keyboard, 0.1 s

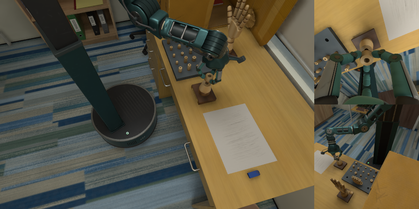R 207 620 479, 0 100 0, -65 0 -76, 30, tips 0 -23 152, 20 12 152, -20 12 152. Base. Camera 1512, -3 87 48, 100 3 0

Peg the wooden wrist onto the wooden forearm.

> f4 x15
